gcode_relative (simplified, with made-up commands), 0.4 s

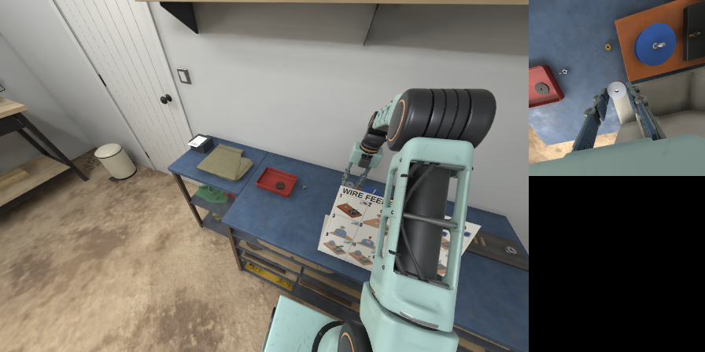R 618 9 978, 0 0 -100, -4 -100 0, 39. Base. Camera -5 166 1544, 65 26 -71, 37 -93 0

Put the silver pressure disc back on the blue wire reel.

G91 G1 X37.6 Y-82.2 Z12.2 A-0.3 B0.1 C0.1 S29.5
